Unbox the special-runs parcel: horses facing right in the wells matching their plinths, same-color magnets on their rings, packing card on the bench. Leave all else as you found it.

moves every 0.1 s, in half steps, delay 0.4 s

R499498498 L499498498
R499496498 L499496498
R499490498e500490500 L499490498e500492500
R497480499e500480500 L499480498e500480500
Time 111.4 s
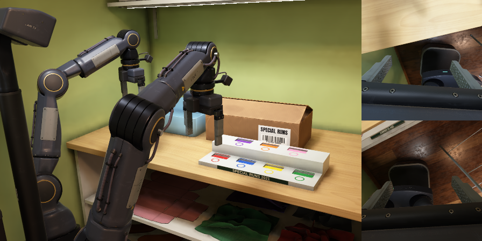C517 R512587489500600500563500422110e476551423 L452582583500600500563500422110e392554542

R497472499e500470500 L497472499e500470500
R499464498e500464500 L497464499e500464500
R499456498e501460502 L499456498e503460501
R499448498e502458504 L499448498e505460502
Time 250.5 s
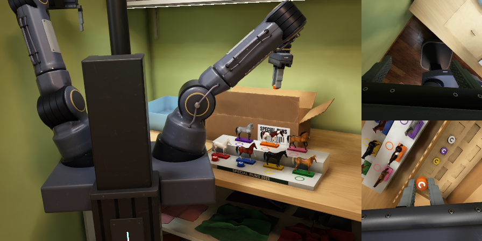C517 R588574590490600500494500600022e572509515 L388516610500600500600500504110e385488538

R479522464500572500500e417446510
R479530464500574500500e394440540
R480532463500574500500e388448559
R483534464500574500500
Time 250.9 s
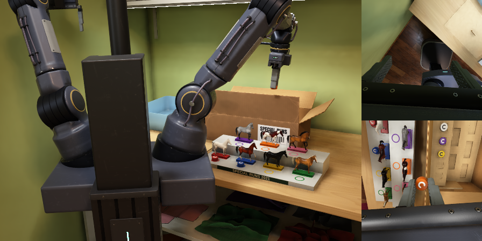C517 R583574582491599506554500584022e555495509 L388516610500600500600500504110e385488538

R483536464502574499500
R484546461500574500500e471492509
R481552460500574500500e494498492
R480562463500574500500
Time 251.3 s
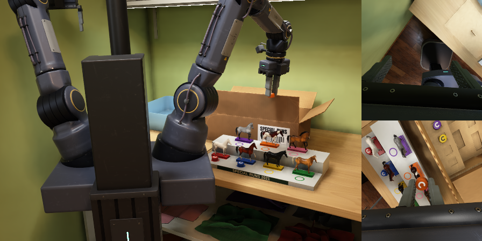C517 R579581574495599509590500543022e534484518 L388516610500600500600500504110e385488538

R482574462500572500500
R486588465500564500500
R487596471500556500500
R492590484500536500500e600546484
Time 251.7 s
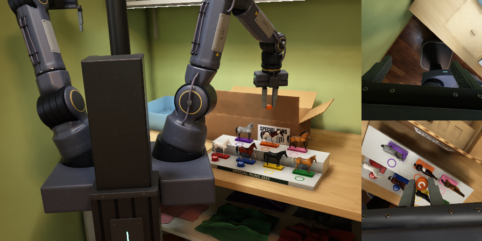C517 R576590568500599511600500496022e531483519 L388516610500600500600500504110e385488538

R495582491500520500500
R498556496
R498534496
R498518496
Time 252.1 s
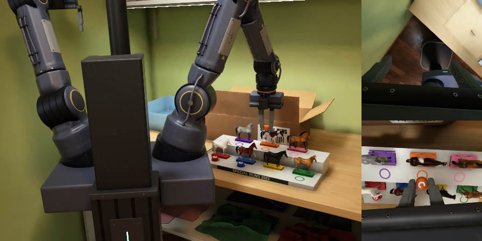C517 R573608561505599509587500451022e543488515 L388516610500600500600500504110e385488538

R499510498
R499506498
R501504497
hold
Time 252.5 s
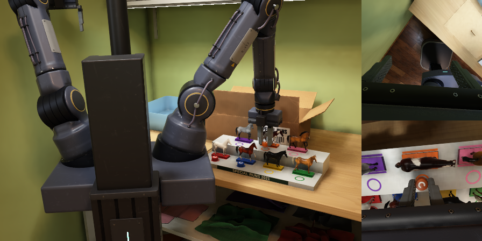C517 R572621560506599508583500444022e557496516 L388516610500600500600500504110e385488538

hold
hold
R499500498
hold
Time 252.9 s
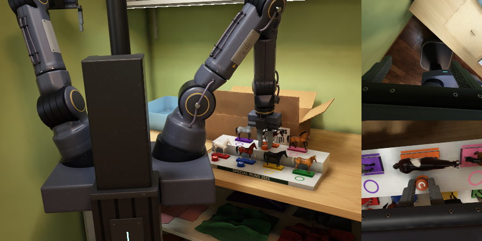C517 R572623560506599508583500444024e559497517 L388516610500600500600500504110e385488538

hold
R499500498500500500511
hold
hold
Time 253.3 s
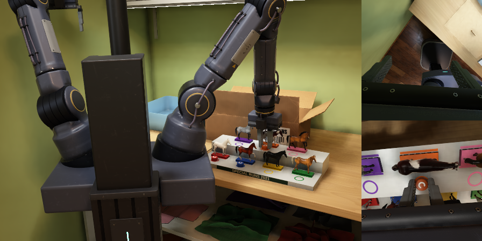C517 R572623560506599508583500444022e559497517 L388516610500600500600500504110e385488538

hold
R499492498
R500460500502496499500
R501424502500492500500
R501402506500480500500
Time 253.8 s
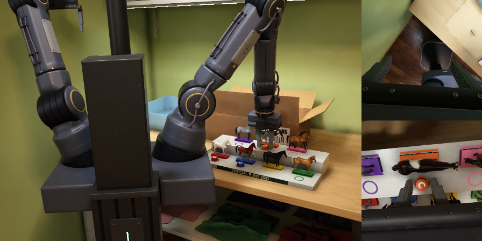C517 R572624560506599508583500444033e560497517 L388516610500600500600500504110e385488538

R503396514500466500500
R504398525498448501500
R504404534499432503500
R505418536499424503500
